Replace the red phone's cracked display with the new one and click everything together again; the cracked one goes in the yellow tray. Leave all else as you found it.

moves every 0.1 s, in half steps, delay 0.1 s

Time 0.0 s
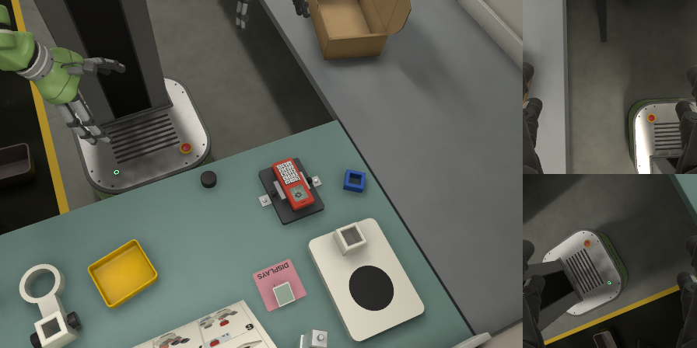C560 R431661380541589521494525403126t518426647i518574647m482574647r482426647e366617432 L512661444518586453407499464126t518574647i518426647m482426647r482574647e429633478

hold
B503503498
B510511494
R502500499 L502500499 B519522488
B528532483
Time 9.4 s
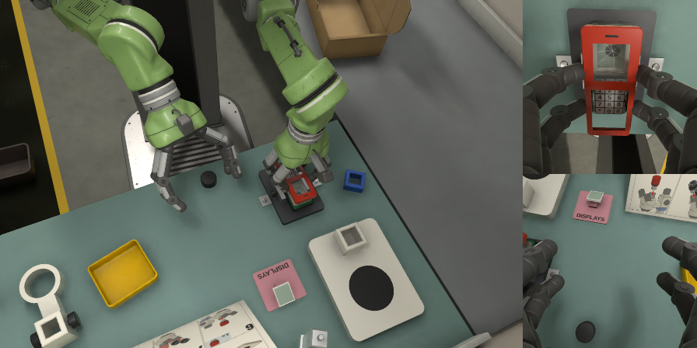C560 R483654333541572444419500441090t518447646i518553646m482553646r482447646e406625424 L524676352500600500409500459040t518528646i518472646m482472646r482528646e507630426

L500498500
hold
L499498504
L507498514
L519498529
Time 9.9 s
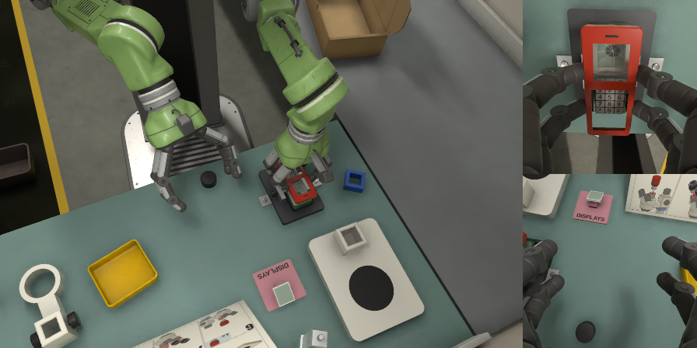C560 R483654333541572444419500441090t518447646i518553646m482553646r482447646e406625424 L524676352500600500409500459040t518528646i518472646m482472646r482528646e507630426

L536500553
L551500575499500498500
L559504585
L558514583
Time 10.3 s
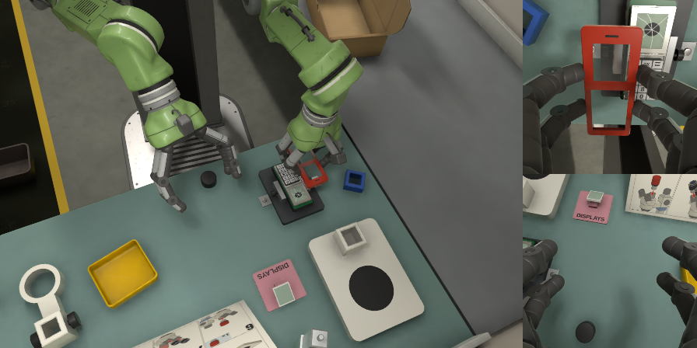C560 R483654333541572444420500441090t518447646i518553646m482553646r482447646e406625424 L532676363500600499409500459040t518528646i518472646m482472646r482528646e507631434

L542538561501502497500
L524558536
L510556516
L504542505
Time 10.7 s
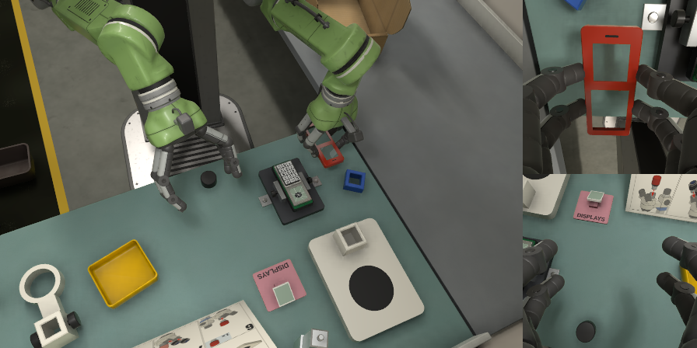C560 R483654333541572444419500441090t518447646i518553646m482553646r482447646e406625424 L541684376501600499409500459040t518528646i518472646m482472646r482528646e505635444

L498528501
L498518501
hold
hold
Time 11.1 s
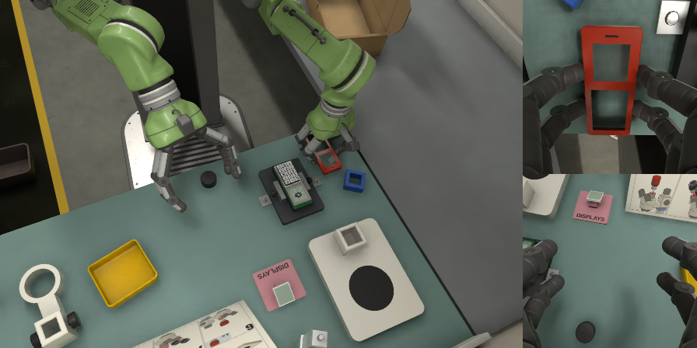C560 R483654333541572444419500441090t518447646i518553646m482553646r482447646e406625424 L542691377501600500409501459040t518528646i518472646m482472646r482528646e505636445

hold
Lt500481494i500527490m500527490r500473491
Lt500493499i500510498m500510498r500490498
Lt500501500i500499500m500499500r500501500
Lt500501500i500499500m500499500
Lt500502500i500499500m500499500r500502500
Lt500502500i500499500m500499500r500502500
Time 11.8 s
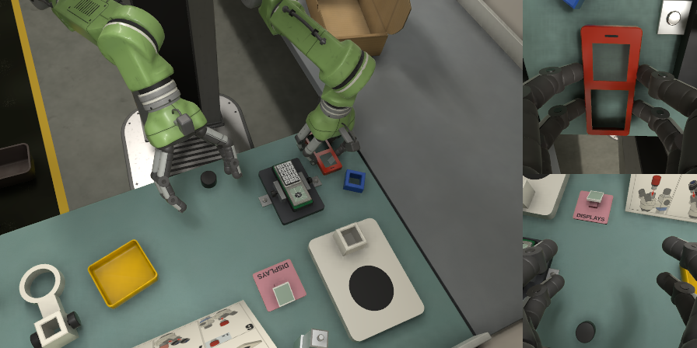C560 R483654333541572444419500441090t518447646i518553646m482553646r482447646e406625424 L542691377501600500409501459044t518530646i518470647m482470646r482529646e505636445

Lt500504500i500497500m500497500r500504500
L499502503
Lt500501500i500498500m500496500r500504500
hold
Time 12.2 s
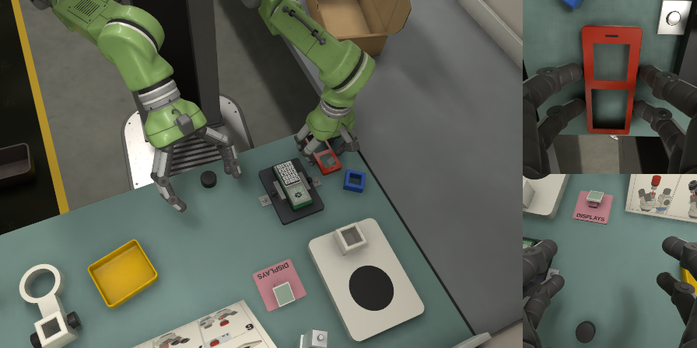C560 R483654333541572444419500441090t518447646i518553646m482553646r482447646e406625424 L542691377501600500409501459050t518533646i518468647m482468646r482532646e505636445

L498498501r500504501
L498484501
L498466501m500499500
L494452494i500499500r500499500
L488446485t500501500m500501500
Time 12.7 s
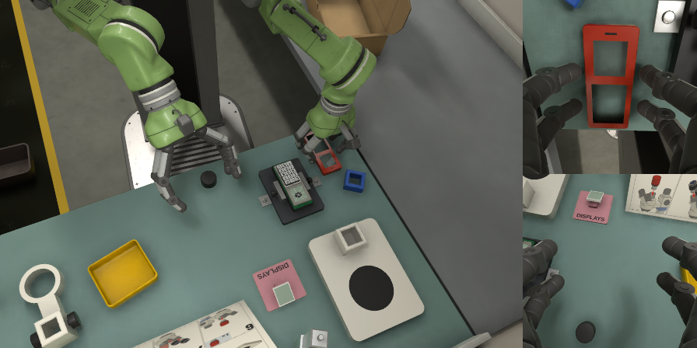C560 R483654333541572444419500441090t518447646i518553646m482553646r482447646e406625424 L541688377501600499409501459050t518533646i518467647m482466646r482535647e505636445

L488458485
L490474491i500499500
L494488496
hold
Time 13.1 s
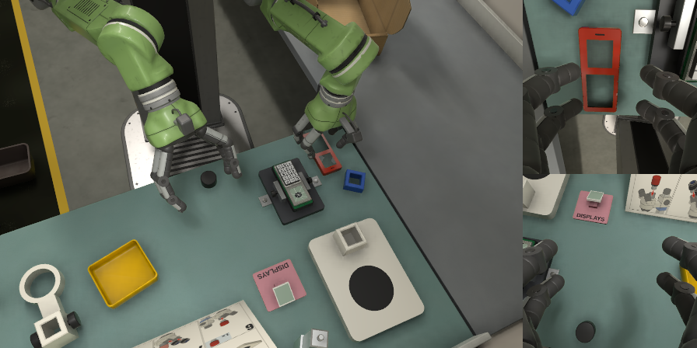C560 R483654333541572444419500441090t518447646i518553646m482553646r482447646e406625424 L539679374501600499409501459051t518534646i518467647m482466646r482534646e506633442

hold
L494498489t500498500i500503500m500502500r500497500
L489496474t500495500i500505500m500505500r500495500
L480496458
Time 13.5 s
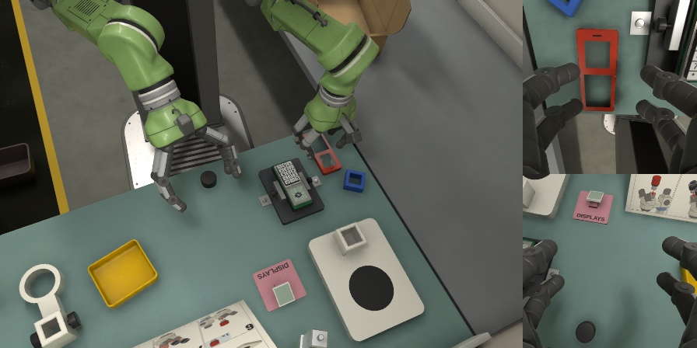C560 R483654333541572444419500441090t518447646i518553646m482553646r482447646e406625424 L539679373501600499409501459051t518533646i518466647m482467646r482534646e506633441

L474496446t500495500i500505500m500505500r500495500
L470494441501500502500t500495500i500505500m500505500r500495500
L470492441i500505500m500505500r500495500
L472492440t500497499i500505499m500505499r500495499
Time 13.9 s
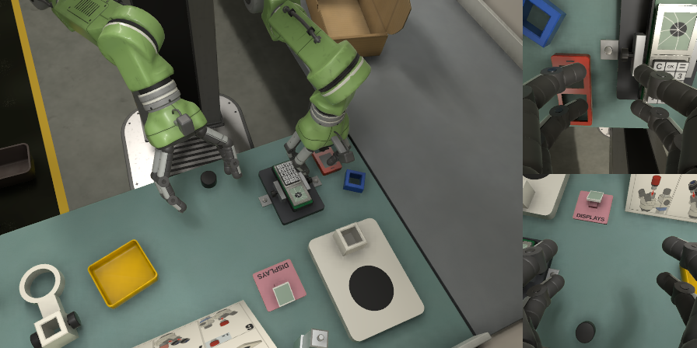C560 R483654333541572444419500441090t518447646i518553646m482553646r482447646e406625424 L534678361501600500409501459039t518527646i518472647m482472646r482528646e508631432

L472494442t500490497i500516496m500515496r500485496
Re500498500 L476500451t500498499i500504499m500503499r500497499e501496457
L480508463t500493499i500510498m500510498r500490498
L488512479t500505502i500492502m500493502r500507502
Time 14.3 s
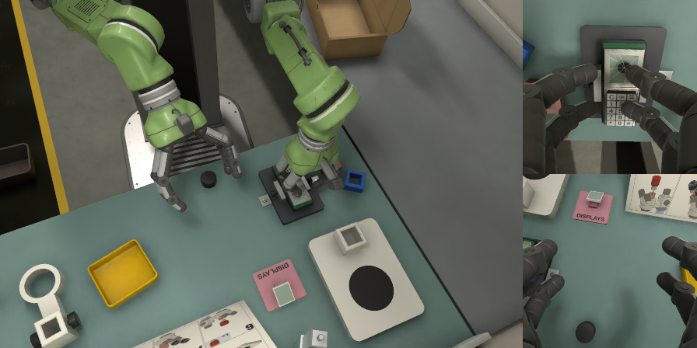C560 R483654333541572444419500441090t518447646i518553646m482553646r482447646e406624424 L528677348501600501409501459020t518520645i518483644m482483644r482517644e508628422

L495512493i500493502m500494502r500506502
L501514502
L501512504
L501510502
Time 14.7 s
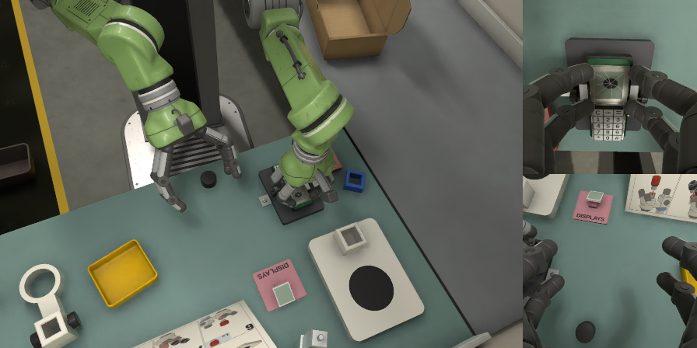C560 R483654333541572444419500441090t518447646i518553646m482553646r482447646e406624424 L526680345501600500409501459031t518524646i518477646m482477646r482523646e508629420

L500508500
L499506503
hold
L499504503
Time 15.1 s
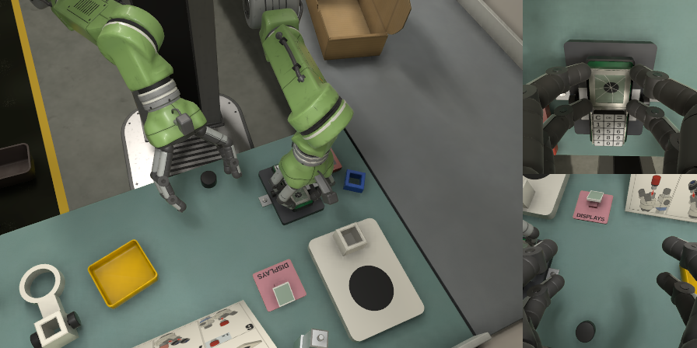C560 R483654333541572444419500441090t518447646i518553646m482553646r482447646e406624424 L527682345501600500409500459033t518524646i518476647m482476646r482524646e508629420

hold
Lt500496499i500507499m500506499r500494499
Lt500494499i500509498m500509498r500491498
hold
Lt500496499
Lt500495499i500509498m500508498r500491498
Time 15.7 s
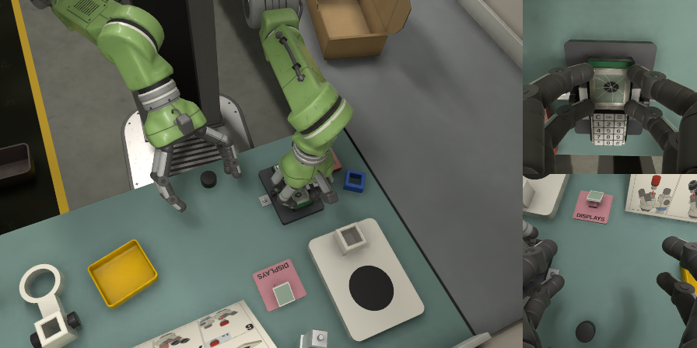C560 R483654333541572444419500441090t518447646i518553646m482553646r482447646e406624424 L527682345501600500409500459026t518521646i518479646m482479646r482521646e508629420

Lt500495498i500510497m500510497r500490497
Lt500495499i500511497m500511497r500489497
Lt500495498i500512496m500512496r500487496
L499502503t500494498i500514496m500513496r500486496
L499496503t500493498i500515495m500515495r500485495
L499494503t500492497i500516494m500516494r500483494
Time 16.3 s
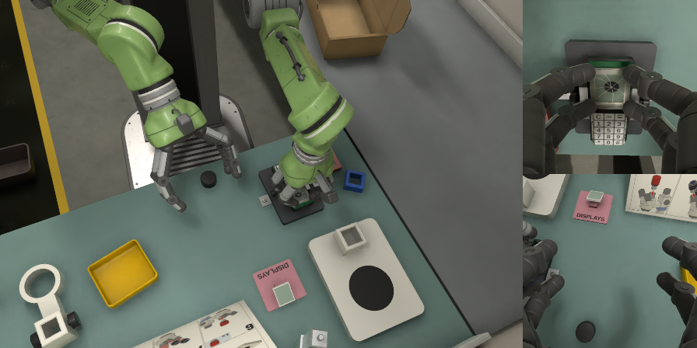C560 R483654333541572444419500441090t518447646i518553646m482553646r482447646e406624424 L527681345501600500409500459023t518518645i518480646m482480646r482521646e508629420

L499490503t500491497i500517494m500517494r500482494
L499488503497500499500t500490496i500519493m500518493r500481493
L499486503t500489496i500520492m500519492r500479492
L499490503t500488495i500521491m500521491r500478491
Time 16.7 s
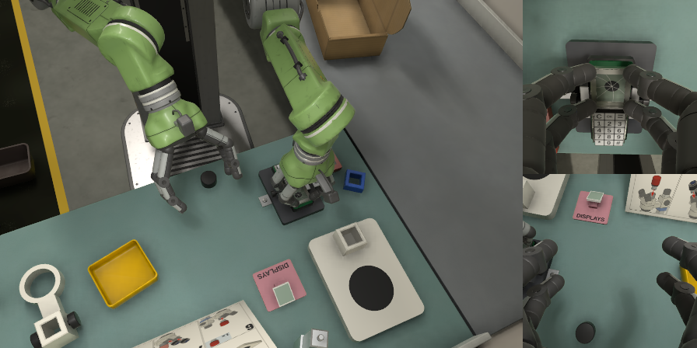C560 R483654333541572444419500441090t518447646i518553646m482553646r482447646e406624424 L527680345501600499409500459022t518518645i518480646m482480646r482521646e508629420

L498490501t500487495i500522491m500522491r500476491
L500488500t500486494i500523490m500523490r500475490
L500484500503502501500t500485494i500525489m500524490r500474489
L499484503t500484493i500526488m500525489r500473488
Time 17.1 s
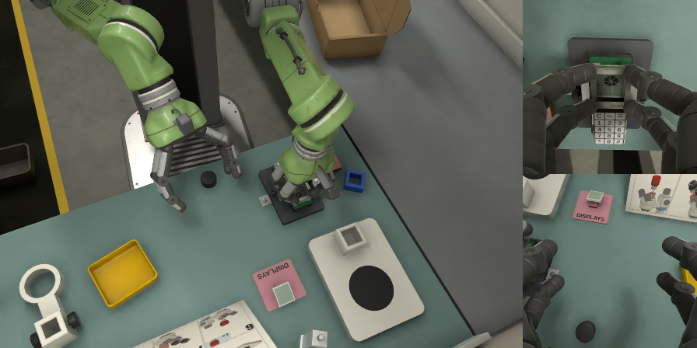C560 R483654333541572444419500441090t518447646i518553646m482553646r482447646e406624424 L527678345501600499409500459022t518519645i518480646m482480646r482521646e508628420

L499486503t500483493i500527488m500527488r500472487
L499492503t500483492i500528487m500528487r500470486
Lt500482492i500529486m500529486r500469486
Lt500481491i500530485m500530485r500468485
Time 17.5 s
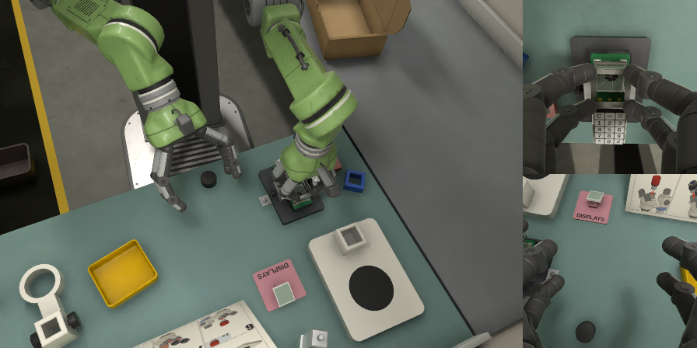C560 R483654333541572444419500441090t518447646i518553646m482553646r482447646e406624424 L527676346500600500408500460022t518518645i518480646m482480646r482521646e508627419

Lt500480491i500531484m500531484r500467484
Rt500503500i500496500m500496500r500504500 L501498504t500479490i500533483m500532483r500466483
Rt500509500i500490500m500490500r500510500 L512498510t500478490m500533483r500465482
R501498504t500512500i500487500m500487500r500513500 L527496522t500478489i500535482m500534482r500464481
R510500505500502500500i500487500m500487500r500513500 L548496538t500477489i500536481m500535481r500463480
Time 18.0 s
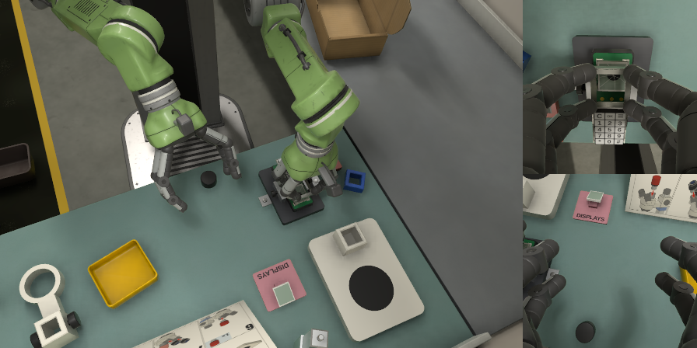C560 R483654333541572444419500441084t518450646i518550646m482550646r482450646e406624424 L528676346500600500408500460022t518518645i518480646m482480646r482521646e509627420

R524506506503504501500t500506500i500487500m500487500r500513500 L568496552t500476488i500537479m500536480r500462479
R547516513503506503500t500503500i500488500m500488500r500512500 L579494559
R566526517503508503500t500505500i500488500m500488500r500512500 L581494560
R579530518505510502500t500509500i500490500m500490500r500510500 L581496560
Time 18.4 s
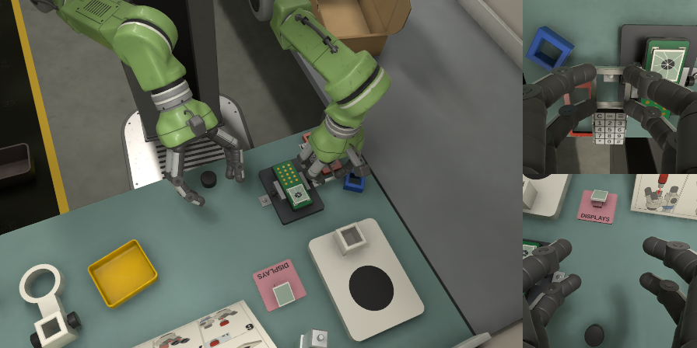C560 R489656334539573444418500443059t518460646i518535646m482535646r482465646e409624421 L542675356500600500408500460022t518518645i518480646m482480646r482521646e512628426

R586532520505512502500t500512500i500495500m500496500r500504500 L576494555
R587532522505512502500t500508500i500500501r500500501 L565496549
R587532522505512502500t500506499i500489498m500489498r500511498 L551496541502498499500
R580530520505510502500t500501500i500498500m500498500r500502500 L534496528
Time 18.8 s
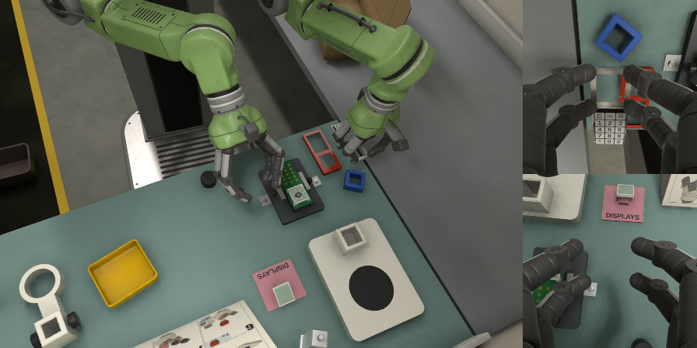C560 R507663338532576443413500451040t518471646i518527646m482527646r482473646e421624414 L558674368500600500408500460022t518518645i518480646m482480646r482521646e516628431

R571526519505508502500t500504500i500494499m500496500r500505499 L519498517
R557520515504508501500t500514497i500485495m500486495r500515495 L507498508
R543514512504506501500t500501500i500501500m500501500r500499500
R527510509t500498500i500506501m500505501r500495501
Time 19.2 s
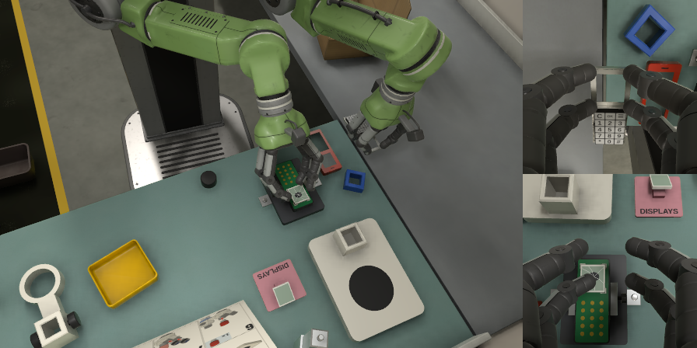C560 R523669342526579444409499458026t518477646i518519645m482520645r482480645e437621410 L564674373500600500409500459022t518518645i518480646m482480646r482521646e517628432

R515504505502502499500t500494502i500511503
R505500502
hold
hold
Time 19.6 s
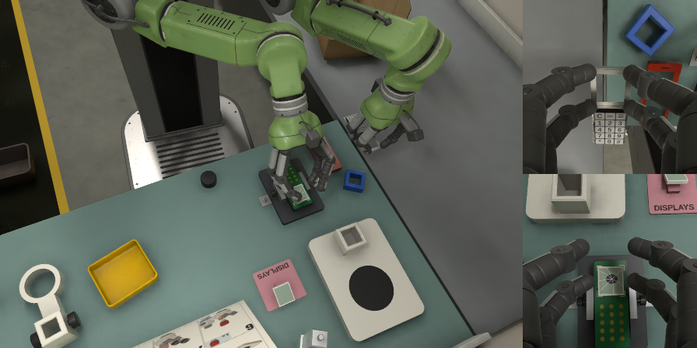C560 R528671343524580445409500460033t518475646i518524646m482524646r482476646e441620408 L564674373500600500409500459022t518518645i518480646m482480646r482521646e517628432

hold
hold
R496498501
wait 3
R498508501
R498518501
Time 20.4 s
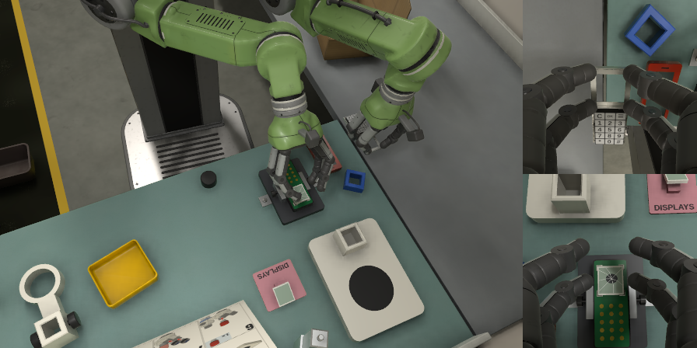C560 R528671343525580445409500459033t518475647i518525646m482525646r482476646e441620409 L564674373500600500409500459022t518518645i518480646m482480646r482521646e517628431

R498526501
R498530501497498499500
R496524501
R496512501500500500500
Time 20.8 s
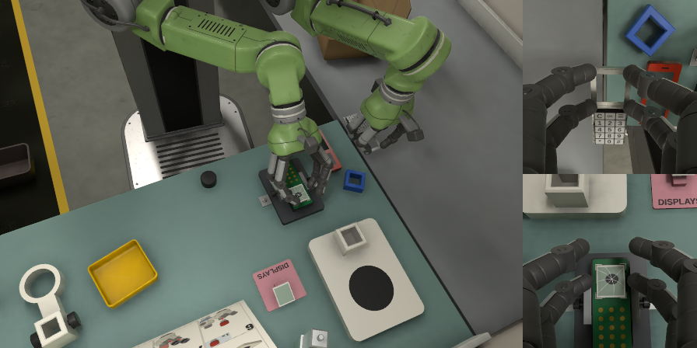C560 R528677343525579444409500459033t518475647i518525646m482525646r482476646e441621408 L564674373500600500409500459022t518518645i518480646m482480646r482521646e517628431

R496506501
hold
hold
hold
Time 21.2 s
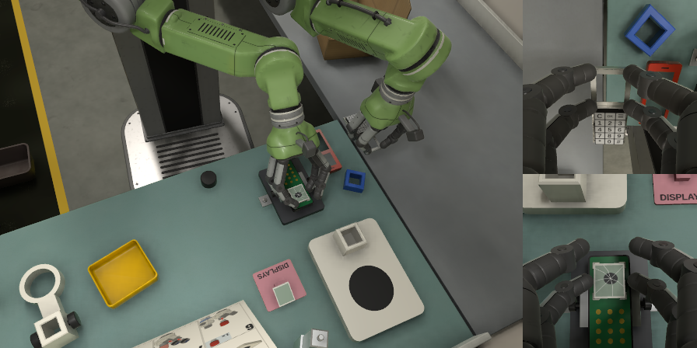C560 R527679343525579444409500459033t518475647i518525646m482525646r482476646e441622408 L564674373500600500409500459022t518518645i518480646m482480646r482521646e517628431

Rt500505500i500495500m500495500r500504500
Rm500490500r500509500
Rt500505500
Rt500505500i500495500m500496500r500504500
Rt500505500i500495500m500497500r500503500
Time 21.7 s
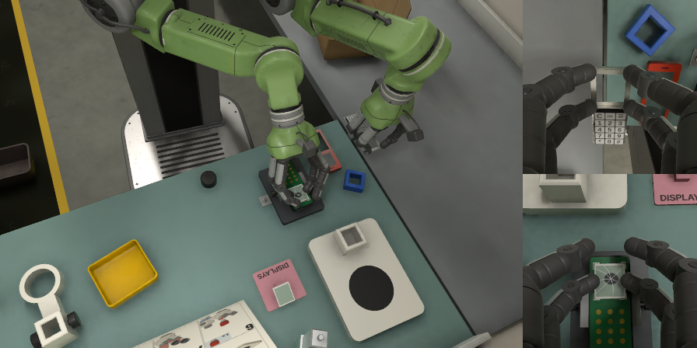C560 R527679343525579444409500459024t518480647i518520646m482517646r482482646e441622408 L564674373500600500409500459022t518518645i518480646m482480646r482521646e517628431

Rm500501500r500499500
Rt500502499i500497499m500495499r500505499
Rt500505497i500492496m500489496r500511496
R499494503t500510495i500486494m500482493r500518493
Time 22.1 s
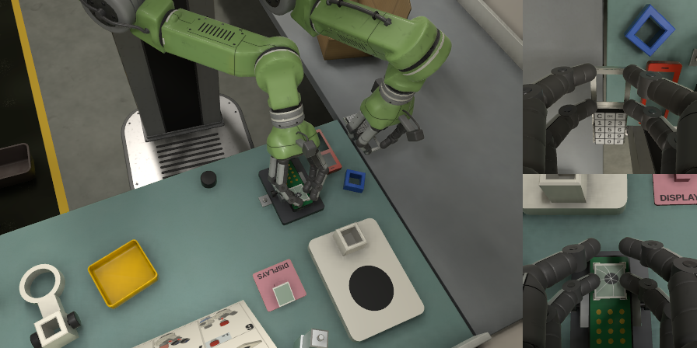C560 R527679343525579444409500459014t518485646i518515646m482517647r482482647e441622408 L564674373500600500409500459022t518518645i518480646m482480646r482521646e517628431

R499484503i500487495m500481493r500519493
R498476501t500506498
R496478501i500496499
R496486501t500493504i500510505m500498500r500503500
